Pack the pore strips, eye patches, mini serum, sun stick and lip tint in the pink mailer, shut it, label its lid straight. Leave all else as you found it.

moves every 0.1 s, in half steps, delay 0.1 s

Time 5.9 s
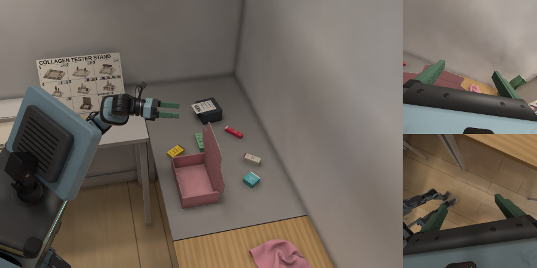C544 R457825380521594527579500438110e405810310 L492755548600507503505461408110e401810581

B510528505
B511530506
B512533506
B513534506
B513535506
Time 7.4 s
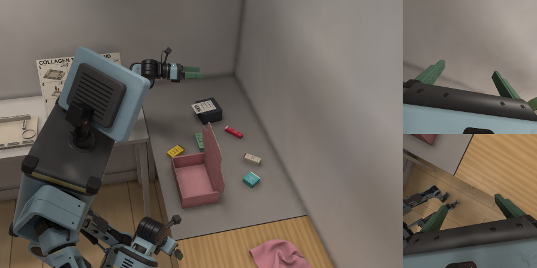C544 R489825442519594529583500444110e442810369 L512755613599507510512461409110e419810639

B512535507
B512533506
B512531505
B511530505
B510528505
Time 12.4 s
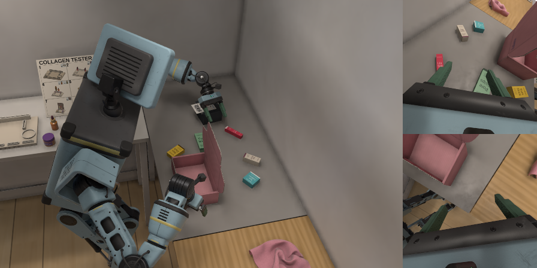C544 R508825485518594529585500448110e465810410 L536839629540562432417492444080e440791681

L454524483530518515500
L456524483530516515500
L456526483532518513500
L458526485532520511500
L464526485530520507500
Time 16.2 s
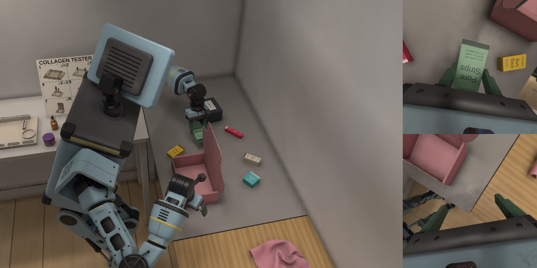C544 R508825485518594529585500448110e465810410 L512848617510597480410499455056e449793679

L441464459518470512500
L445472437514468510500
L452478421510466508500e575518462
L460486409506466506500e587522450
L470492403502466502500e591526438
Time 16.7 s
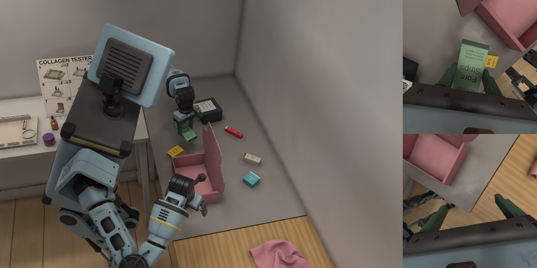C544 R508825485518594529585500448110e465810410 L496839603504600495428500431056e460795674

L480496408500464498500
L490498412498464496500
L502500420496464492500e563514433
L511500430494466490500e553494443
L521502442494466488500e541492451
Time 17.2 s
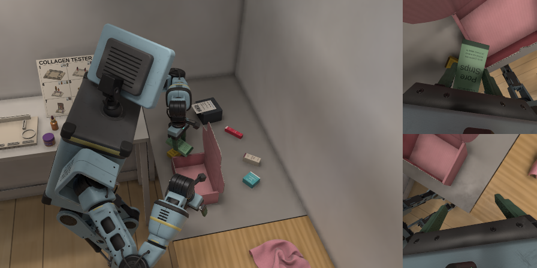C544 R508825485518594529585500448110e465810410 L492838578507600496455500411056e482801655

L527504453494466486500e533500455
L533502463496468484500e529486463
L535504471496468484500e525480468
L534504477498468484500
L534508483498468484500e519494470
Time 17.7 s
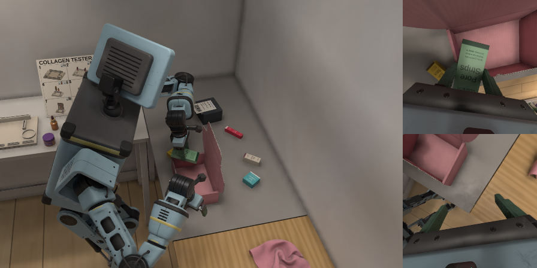C544 R508825485518594529585500448110e465810410 L500839565522598497485500401056e492798643

L532510489500466486500e519484474
L528512493500466488500e515488474
L518514496502470490500e512488476
L510516500502474494500e510484482
L506510500500482498500e506492488
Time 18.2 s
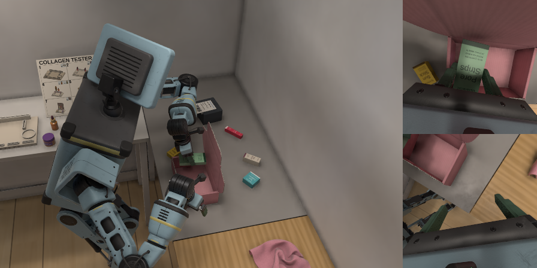C544 R508825485518594529585500448110e465810410 L508842562533594506517500401056e497795636

L502506500500490500500e504500494
hold
L500500500500498500500
hold
hold
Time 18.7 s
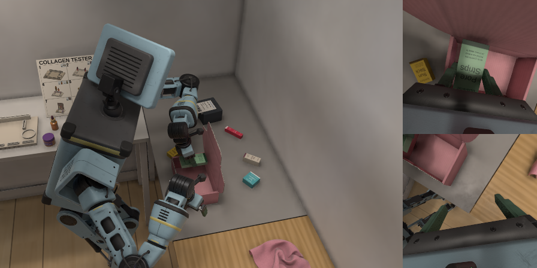C544 R508825485518594529585500448110e465810410 L508843562533594509526500404056e498794634

L498520498
L496542496
L494562496
L494570498
L496560498500502500500
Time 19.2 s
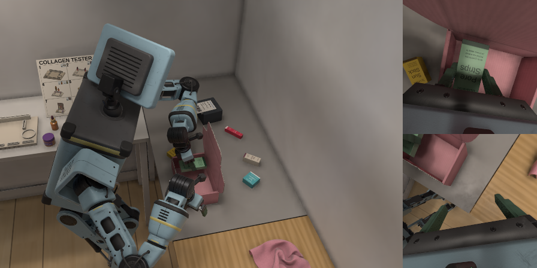C544 R508825485518594529585500448110e465810410 L508852562533594509527500404056e497799634

L500544500
L500530500
L500520500500500500514
L500508500500500500510
hold
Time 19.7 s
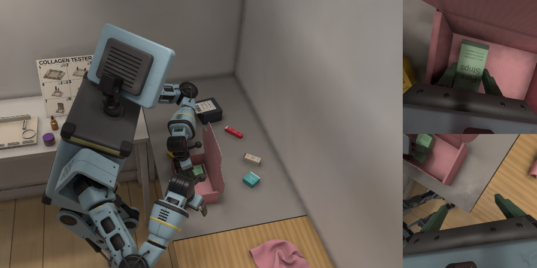C544 R508825485518594529585500448110e465810410 L508863562533594509526500403062e495806633

hold
hold
hold
R496504522500502500500 L500480500e506482500
R489510548502504500500 L500456500
R484514574504504500500 L500432500
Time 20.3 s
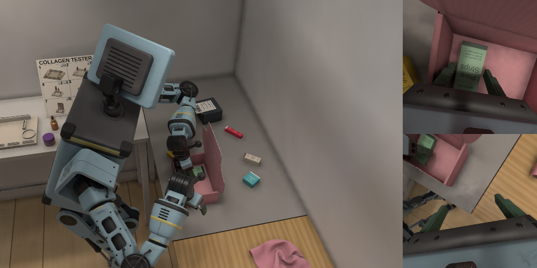C544 R507825489518594530585500447110e466811411 L507860561533594509526500403066e496804633

R480518592506504500500 L498414502500502500500
R476516602506506498500e553510559 L494404510500508502500e506440512
R474516605508506498500e551506563 L490404520500512504500e499414526
R476514606510504500500 L487412536500514506500e485418546
R476514606508502500460 L487424554500518506500e467444567
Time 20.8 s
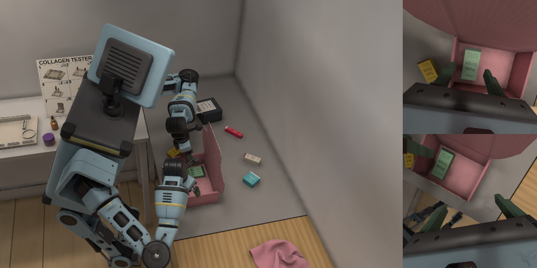C544 R501830515520592534582503443110e479816427 L506836565532594507519500402066e497789637

R476514606506502498460 L494444576500522506500e444468589
R474512605506504498460 L502466590500522504500e424482602
R474510605504504500473e536500593 L510486596500522502500
R474512603502502500500e536484591 L514500596500524500500
R474516601500502500500e526492597 L516514596498522500500
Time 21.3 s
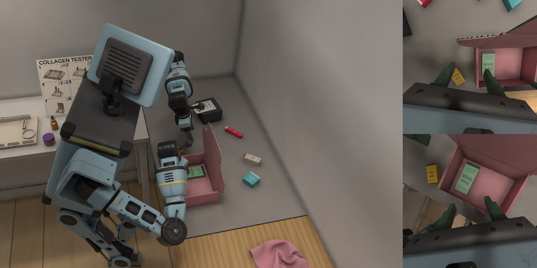C544 R494834544521590538581506441067e490820453 L506825588530595500498501400066e480780661

R474518599498504500500e514500604 L516522594498520498500
R472520599496504500500 L516534590500520496500
R472522599496504500500 L516542586498518496500
R472528597494506502500e502476600 L514546580498516496500
R472534593492506502500e498470596 L513544572498514496500
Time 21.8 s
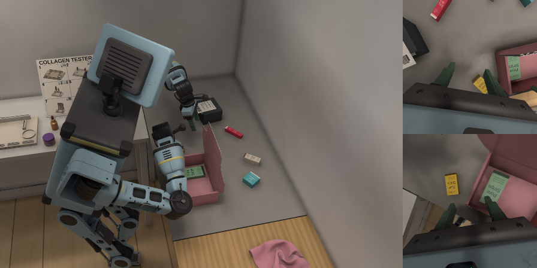C544 R486840572522591534578504438067e493819482 L510834613532595493480500402066e450783679

R478540586492508502500 L509534554500512496500
R482544576492508502500 L505520536500508498500
R491540552494508502500 L504508518
R497526526
hold
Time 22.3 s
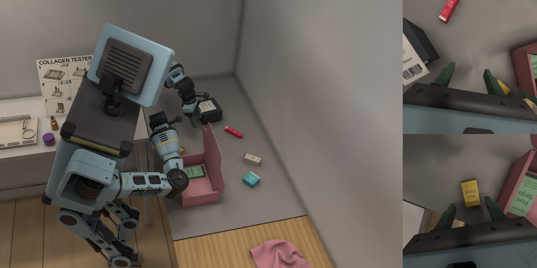C544 R481850592523594525573500432067e489816505 L512840624533594490472500404066e438783682

R502502500
hold
hold
R508522504500502500500
R516546508
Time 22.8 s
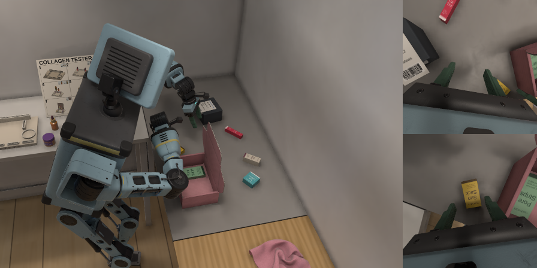C544 R482851593523594525573500432067e489816506 L512840624533594490472500404066e438783682

R518560512500502500500
R514546510e498504502
R506520504
hold
hold
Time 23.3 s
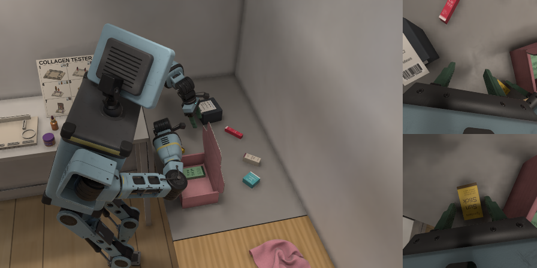C544 R485862595524594525572500431067e487819506 L512840624533594490472500404066e438783682

hold
R502506502502500498467
R502512504506500494500
R504514504506500494500
R504514504506500494500
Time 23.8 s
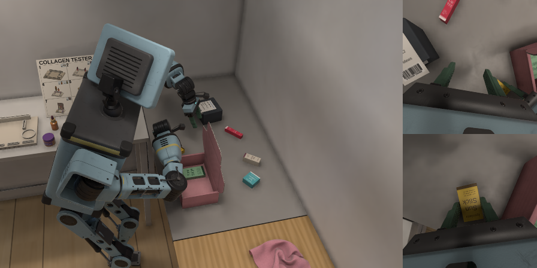C544 R486864595526592528572500431045e487819505 L512840624533594490472500404066e438783682

R504516502504500494500
R504518502504502496500
R504520502
hold
R504518502498500502500
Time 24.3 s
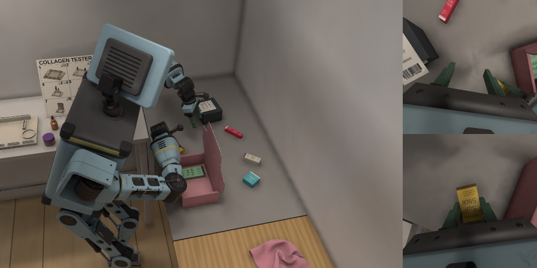C544 R486864596530590531572500431043e487820504 L512840624533594491472500404066e438783682

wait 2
R506496500498502502500
R508468498498506502500
R514434490500510500500
R520416476502514496500
R531416461502520496500
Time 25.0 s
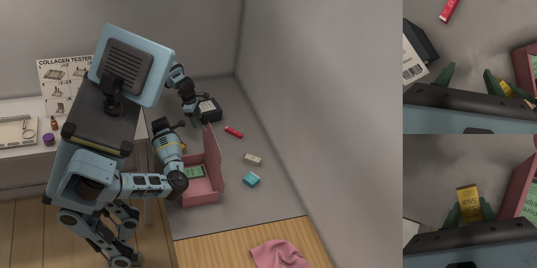C544 R488854594531590529568500427043e489817504 L512840624533594490472500404066e438783682

R539426449502524496500e533446469 L500502500
R545444435502526496500e537446453
R548464423502530496500e533450441
R546486413500532498500e525470433
R544498409498530500500
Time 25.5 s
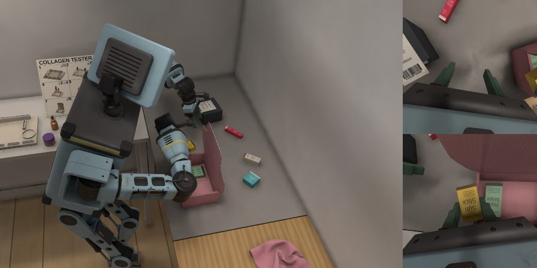C544 R500838577542588522548500412043e497805493 L512840624533594490472500404066e438783682

R540506407498524504500
R538508407498520504500
R534510413498516504500
R528514423498512506500
R519520444
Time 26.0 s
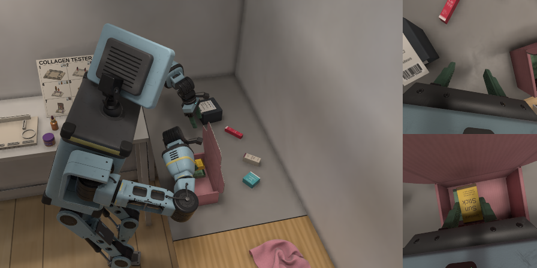C544 R510840552542590513529500404043e500805472 L512840624533594490472500404066e438783682

R511524470500504502500
R504516488
hold
hold
R498520500
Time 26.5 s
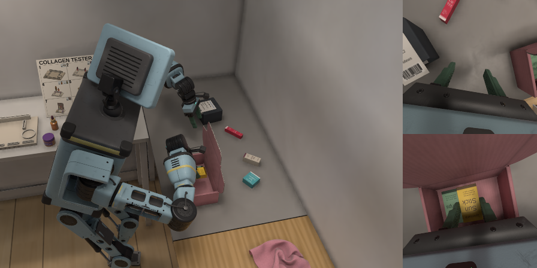C544 R512844546541590511526500404043e498808464 L512840624533594490472500404066e438783682

R496540498498500500500
R496556498
R498562498
R498556498
R498540500
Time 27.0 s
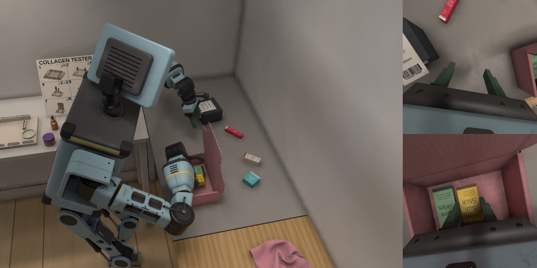C544 R512857545541591510526499404043e496813463 L512840624533594490472500404066e438783682

R498526500
R500518500500500502514
R500508500500500502510
hold
hold
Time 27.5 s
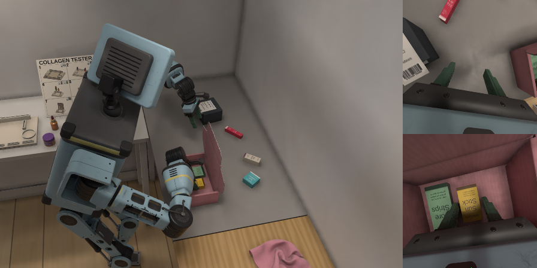C544 R511862545540591511526500404053e494817462 L512840624533594490472500404066e438783682

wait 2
R500478500 L518506486498504500500
R500452500 L541512469492506498500
R502428496e516460500 L559516455482510496500
R500416486e518452492 L569518447474514493500
R499430454500502502500 L571516447470516493500
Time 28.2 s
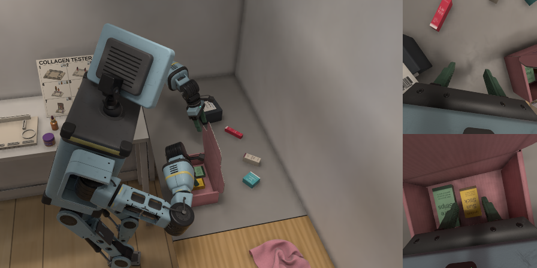C544 R511853545540591511526500404053e496812462 L520843618534592482468494406066e445785680

R498454422498502504500 L569516449468516495500
R498476402498502506500 L571512447468518495500
R498494396 L573514445470522495514e557520471
R498502396500500504500 L579518446474524495500e571524459
R498502394500500504500 L585518444482524498500
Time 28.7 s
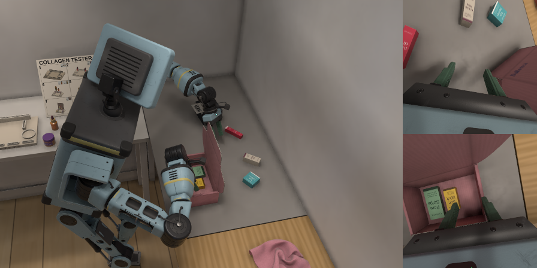C544 R511841524538592510525500403053e493805443 L540847603531582451451470418069e460791674

R496502394498502504500 L581518438494524500500
R496500396498502504500 L577510432504522498500
R496498400e426474412 L566504425516518496500
R498496410500500504500e428470425 L556496419526512497500
R499494430 L546490415534506495500
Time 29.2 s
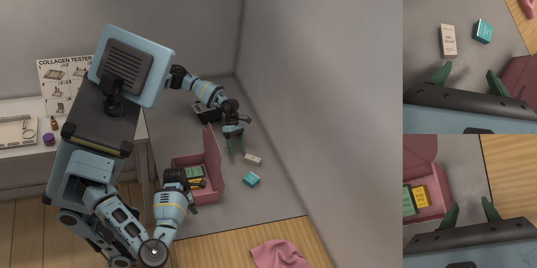C544 R510841495535593509524500403053e475801415 L561851586520580444435468431080e484797655

R499498452498502502500 L538490415536502493500
R498498478 L532490421536500493500
L525496429532498493500
R500500500 L519506446522498494500
L513516464514498496500
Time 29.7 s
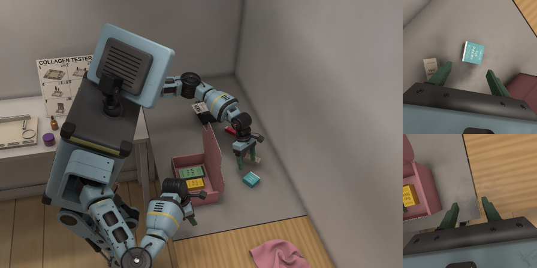C544 R510840484534594508524500403053e466798407 L571849563523593471432494427080e500789629

L506512484
hold
hold
hold
L506524496
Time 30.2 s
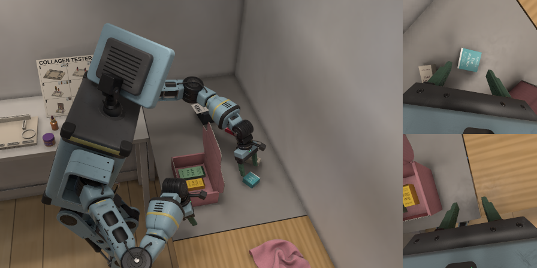C544 R510840484534594508524500403053e466798407 L573851558525594477432500426080e502789622

L512546492
L514558488
L514554488502500498500
L510542492
L506524494
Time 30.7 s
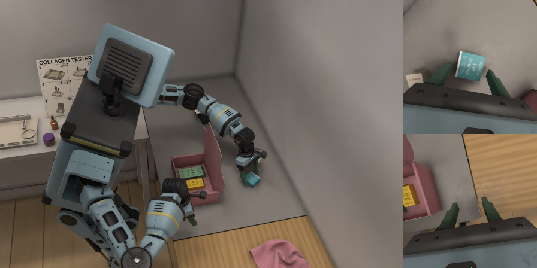C544 R510840484534594508524500403053e466798407 L576862556525594477432500426080e503795616

hold
L502504500
hold
L500500500500500500467
hold
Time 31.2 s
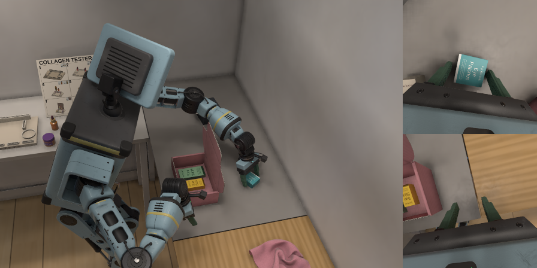C544 R510840484534594508524500403053e466798407 L577866555526594477432501426080e503797614

hold
hold
hold
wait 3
L498474504
L492446512500498502500
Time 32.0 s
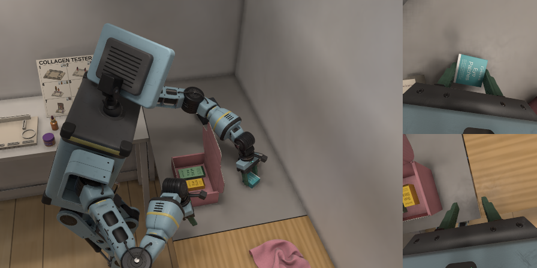C544 R510840484534594508524500403053e466798407 L577865555526594477432501426057e503797614

R500498500 L479428532500496502500
L465424551500494504500e488448574
L457422561500494506500
L451428563502496506500
L449430565502496506500
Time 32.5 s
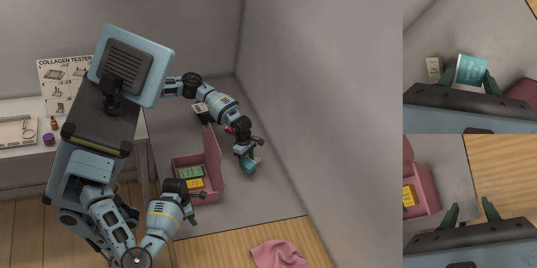C544 R510840484534594508524500403053e466798407 L570847565524595479435499424057e501785629

L447432565500496508500
L443432565500494508500
L441434565502492506500
L437436561502492506500
L433438559500492506500
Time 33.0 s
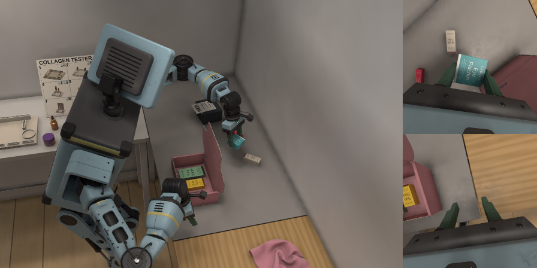C544 R510840484534594508524500403053e466798407 L555828583521596481440497420057e490776649

L427438553500490506500
L423440546502488506500e445470549
L415444538502484506500
L407450526500478506500
L402462506500474506500
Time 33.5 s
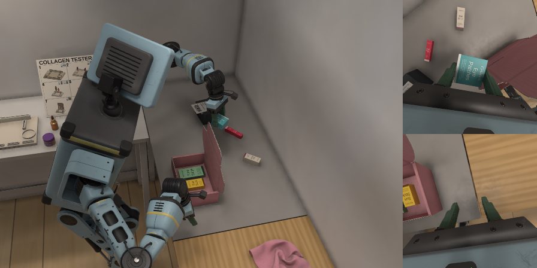C544 R510840484534594508524500403053e466797407 L534811597519597483449495414057e474769664

L402472488500472504500
L407490468500468502500
L415510448502464500500e510480492
L433532435502464498500e537478469
L453550427502466494500e561482449
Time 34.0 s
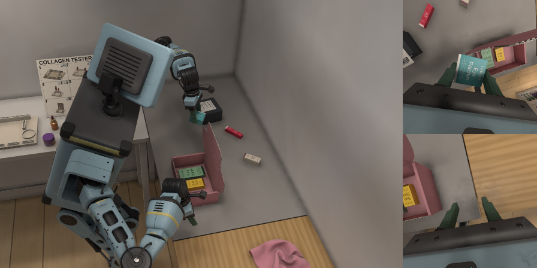C544 R510840484534594508524500403053e466798407 L508807592522597489476494403057e468765668

L478564426502468492500
L495574428502470492500
L509578432504474492500
L517582438504474492500
L519580448504474494500
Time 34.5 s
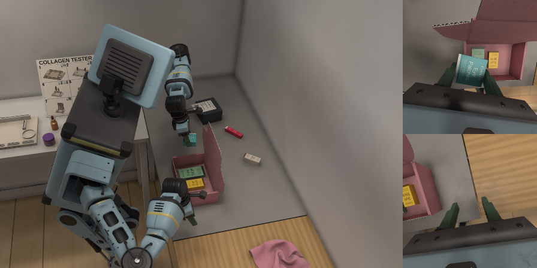C544 R510840484534594508524500403053e467798407 L503825572530595500505498400057e488765649

L521574458504476494500e543536427
L515556474502480494500e527528451
L506536488500486498500e513520474
L502518498500492500500
L502502500
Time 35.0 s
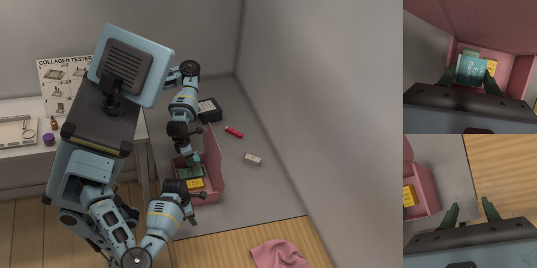C544 R510841484533594508524500403053e466798407 L507843562533594508526500403057e499774632

hold
hold
L500516500500502500500
L500536500
L500550498500502500500
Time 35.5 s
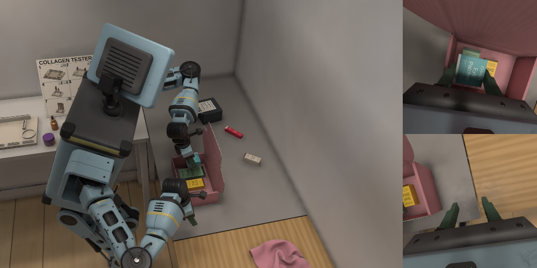C544 R510840484534594508524500403053e466797407 L508844562533594509526500404057e499775631

L502556498
L500548500500502500500
L500534500e502516494
L500522500
L500514500500500500514
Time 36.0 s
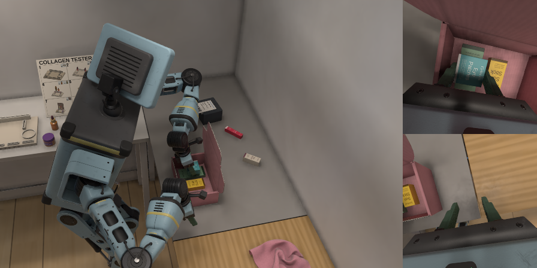C544 R510840484534594508524500403053e466798407 L508857562533594508525500403057e500783630

L500508500500500500509
hold
hold
hold
hold
L500476500
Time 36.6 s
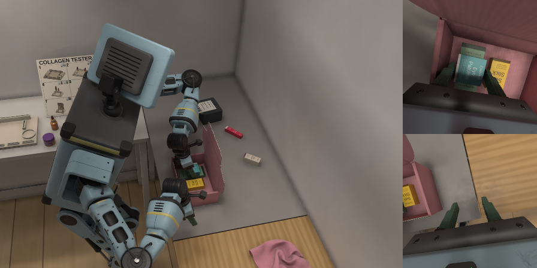C544 R510840484534594508524500403053e466798407 L508860561533594508525500403066e500784630

L500448500
L502422500500506498500e496448510
L502406502502512498500e492434516
L504396504502512496500e486432520
L508392506500510494500e480434522
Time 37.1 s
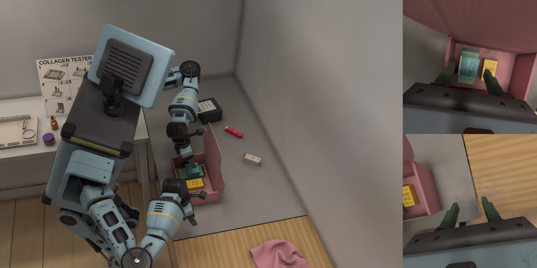C544 R510840484534594508524500403053e466798407 L508841562535593507519500402066e499774632

L508394508500510494500e476436522
L510396508502510494500
L514396510502510494500
L520396510500510492500
L526396515500512492500
